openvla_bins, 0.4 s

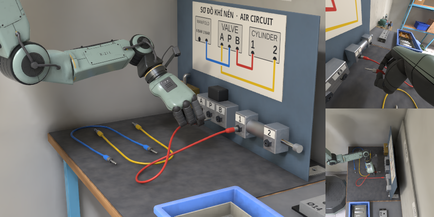R 91 46 1437, 40 81 43, 41 26 -87, 0, tips 22 41 128, 25 67 130, 8 54 76, -14 51 68. Base. Camera 556, -2 -96 -29

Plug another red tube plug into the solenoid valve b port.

130 132 165 125 128 132 0 128 128 128 128 128 128 128 128 128 128 128 128 128 128 128
